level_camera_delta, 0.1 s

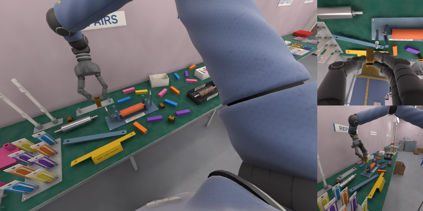R -315 401 457, 17 86 -48, 89 6 44, 16, tips 0 -20 176, 15 18 177, -15 19 178. Base. Camera 1370, 0 71 71, 100 0 0

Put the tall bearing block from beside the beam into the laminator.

R547506529496500505485t500516493i500489496m500486495 B500500500
